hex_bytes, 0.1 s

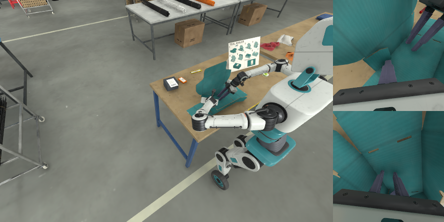R 483 923 905, -44 90 -1, 4 1 -100, 34. L 361 919 857, 17 71 68, 97 0 -24, 0. Base. Camera 1721, -1 78 63, 100 1 0

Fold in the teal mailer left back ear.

800800800800800800BBE800800800800800800FFD800800800
